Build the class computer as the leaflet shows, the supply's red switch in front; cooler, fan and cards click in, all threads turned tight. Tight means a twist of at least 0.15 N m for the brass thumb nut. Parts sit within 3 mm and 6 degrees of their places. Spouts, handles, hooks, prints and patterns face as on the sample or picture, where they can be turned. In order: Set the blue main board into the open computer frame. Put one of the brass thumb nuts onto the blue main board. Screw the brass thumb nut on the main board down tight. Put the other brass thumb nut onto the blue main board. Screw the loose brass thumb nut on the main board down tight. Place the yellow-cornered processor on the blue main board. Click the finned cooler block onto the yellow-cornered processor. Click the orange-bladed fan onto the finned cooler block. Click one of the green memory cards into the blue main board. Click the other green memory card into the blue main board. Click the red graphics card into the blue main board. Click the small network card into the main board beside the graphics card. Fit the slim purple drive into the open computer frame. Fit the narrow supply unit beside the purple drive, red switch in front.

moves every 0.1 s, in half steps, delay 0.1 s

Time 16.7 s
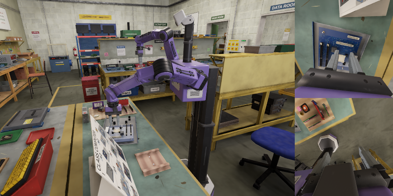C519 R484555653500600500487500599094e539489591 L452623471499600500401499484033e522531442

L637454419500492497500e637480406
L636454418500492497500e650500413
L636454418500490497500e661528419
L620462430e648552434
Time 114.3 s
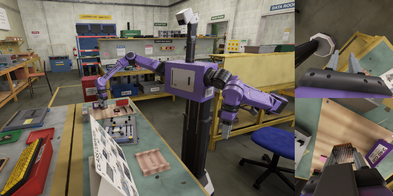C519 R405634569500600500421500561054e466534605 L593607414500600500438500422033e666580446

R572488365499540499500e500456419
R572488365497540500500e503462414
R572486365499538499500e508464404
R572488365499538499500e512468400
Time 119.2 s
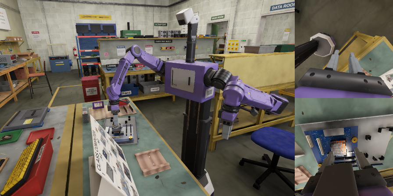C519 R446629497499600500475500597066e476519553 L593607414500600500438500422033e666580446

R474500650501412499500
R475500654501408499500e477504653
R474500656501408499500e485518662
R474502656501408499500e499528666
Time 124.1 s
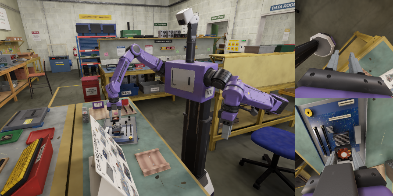C519 R447626495500600501401500487047e476519553 L593607414500600500437500422033e666580446

R501536489
R499534496
R499522501500500500500
hold
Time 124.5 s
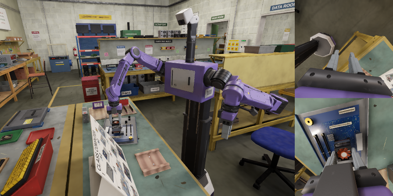C519 R447631491500600500401500489047e476523549 L593607414500600500438500422033e666580446

hold
hold
R503506500
R503514500500498500500
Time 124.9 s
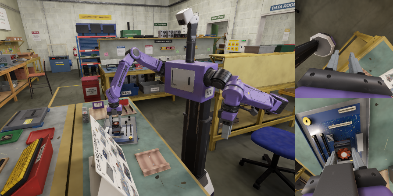C519 R447632491500600500401500489047e475524549 L593607414500600500438500422033e666580446

R503524500
R501530501
R501532501
R500538503
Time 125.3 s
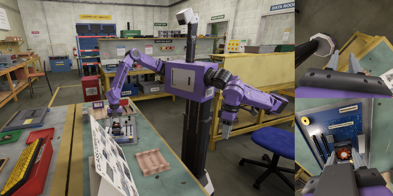C519 R448635491500600500401500488047e475525548 L593607414500600500437500422033e666580446

hold
hold
R500528503
R500518503
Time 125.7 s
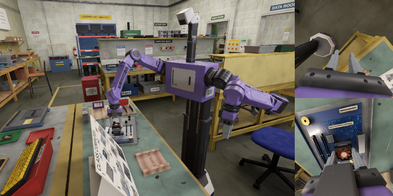C519 R448635491500600500401500488047e474526548 L594607415499600500437500422033e666580446

R500508503
R500498503
R501496501
hold
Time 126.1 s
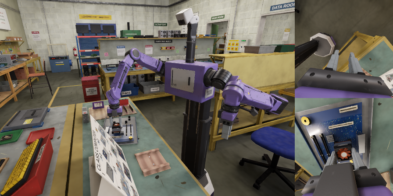C519 R448635491500600500401500488047e475525548 L593607414500600500438500422033e666580446

hold
R501496501500500500513
hold
hold
hold
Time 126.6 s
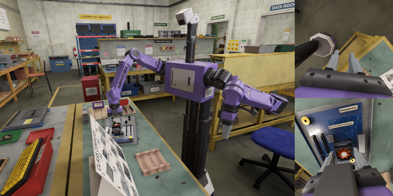C519 R448634491500600500401500488060e475525549 L593607414500600500438500422033e666580446

R499498499
R497488500
R499474501
R502464514
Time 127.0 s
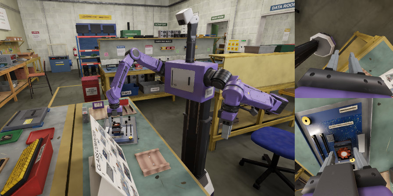C519 R447633491500600500401500488060e475524549 L593607414500600500437500422033e666580446

R503460530500498500500
R502472562500496500500
R501488594500492500460
R502502625500490500460
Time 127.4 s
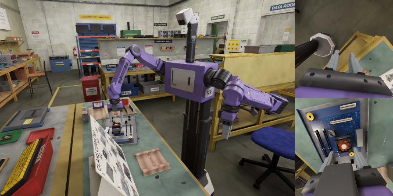C519 R448627496500600500401500487060e476518554 L593607414500600500438500422033e666580446

R504506642500490500460
R506506650501490499490
R506506650501488499500e504474609
R505506652503488500500e510480612
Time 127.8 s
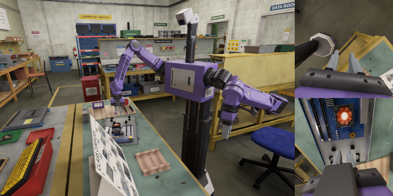C519 R448628520500600499402500481017e475511571 L593607414500600500437500422033e666580446

R503506653503488500500
R503506653503488500500
R505506652501488499500
R506506650501488499500
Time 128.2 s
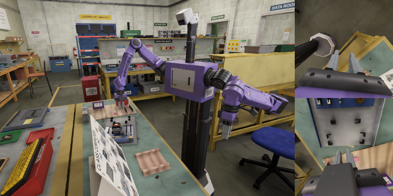C519 R449628547500600499404500473017e478508592 L593607414500600500438500422033e666580446

R507506648503490500500e543482566
R503506632503492500500e539476532
R501506609503492500500e529476509
R500518575e507490493
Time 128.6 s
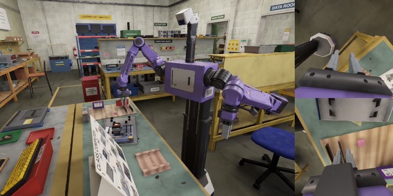C519 R450630573500600499406500467017e485506606 L593607415500600500437500422033e666580446

R498532545e486502478
R497538521e472508463
R497536508501500501500e471510462
R499522501e480506472
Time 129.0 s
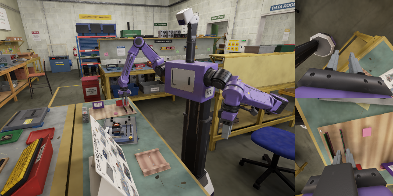C519 R450634583501600500407500465017e484506604 L593607414500600500438500422033e666580446

R500510500
hold
hold
hold
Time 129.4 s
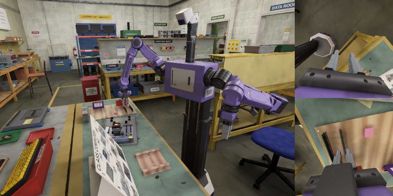C519 R450637583500600500407500465017e482507600 L593607414500600500437500422033e666580446

R499514499
R499528496
R500538497
R500536500
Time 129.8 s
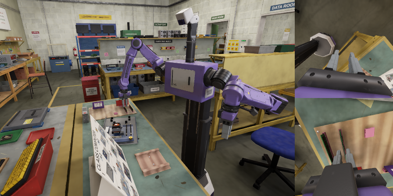C519 R450639583500600500406500465017e480508600 L593607414500600500437500422033e666580446

R500524500
R500512500500498500483
hold
hold
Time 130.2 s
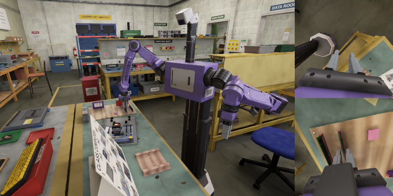C519 R450644583500600500407500464008e476511598 L593607414500600500438500422033e666580446

hold
R500498500
R500486500
R499472499
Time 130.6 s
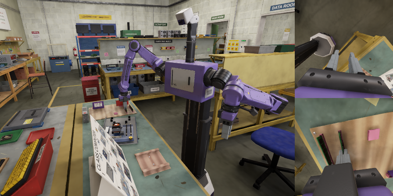C519 R450644583500600500407500464002e476511598 L593607414500600500437500422033e666580446

R500456492
R503448479500502500500
R508456449500506500500
R513472416500508500500
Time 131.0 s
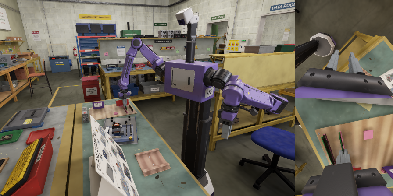C519 R450637581500600500407500465002e481507599 L593607414500600500438500422033e666579446

R517486385500508500500
R520490361500510500500
R522490351499512499500
R525490348499512499500
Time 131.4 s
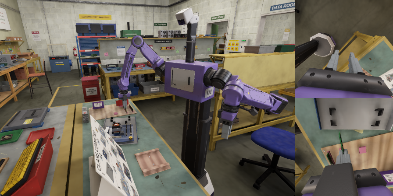C519 R453633560499600501405500470002e482503585 L593607414500600500438500422033e666579446

R525490348497512500500
R522490348497512500500
R522490345497512500500
R523488347499512499500
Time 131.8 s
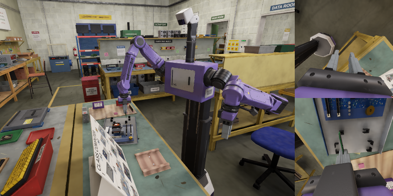C519 R457632533500600501403500477002e484504567 L593607414500600500437500422033e666579446

R522488348499512499500
R522488354499512499500
R519490372497512500500
R515496395499508501500
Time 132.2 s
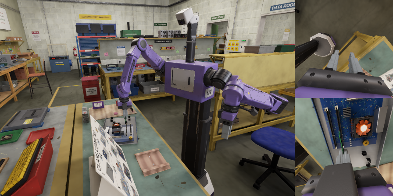C519 R462630506500600501401501485002e487508551 L593607414500600500437500422033e666579446

R508512431499506501500
R503528462
R501536486
R499536496
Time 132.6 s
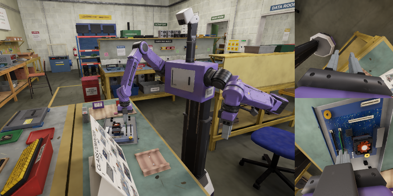C519 R464633494500600500401500488002e490513541 L593607414500600500437500422033e666580446

R499524501
hold
hold
hold
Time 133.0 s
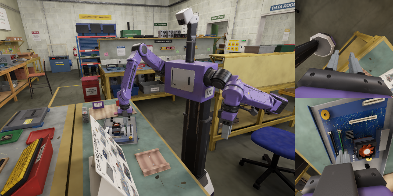C519 R464637493500600500401500488002e488516539 L593607414500600500437500422033e666580446

hold
R500506500
R501512499
R503518500
R501522499
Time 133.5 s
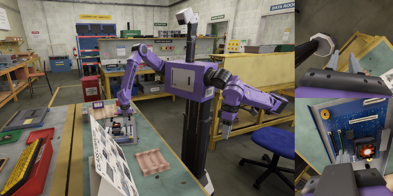C519 R464638493500600500401500488002e488516539 L593607414500600500438500422033e666580446

R500524500
R500528500
R500528500
R500528500
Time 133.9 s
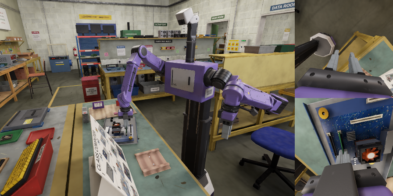C519 R464642493500600500401500488002e488519537 L593607414500600500437500422033e666579446

R499528501
hold
R499520501
R499512501
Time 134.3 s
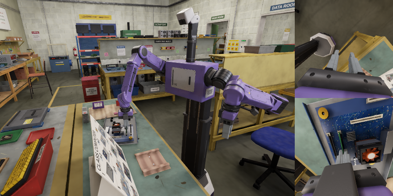C519 R464642493499600500401499488002e487520537 L594607415499600500437500422033e666580446

R500504500
R500496500
R500494500
hold
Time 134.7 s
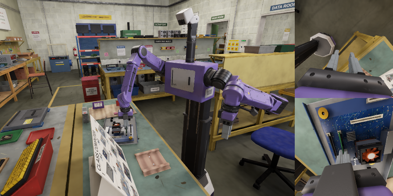C519 R464642493500600500401500488002e488519537 L593607414500600500438500422033e666580446

hold
R500494500500500500514
hold
hold
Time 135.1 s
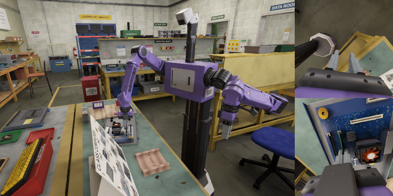C519 R464641493500600500401500488016e488519537 L593607414500600500438500422033e666579446

hold
R499498501
R499488501
R500472503
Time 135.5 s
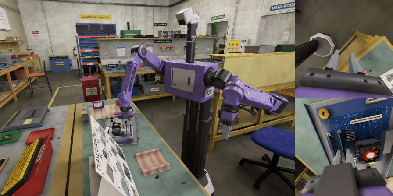C519 R464641493500600500401500488016e488518538 L593607414500600500437500422033e666579446

R501456510
R502450523500498500500
R501460555500496500500
R500478589500492500500
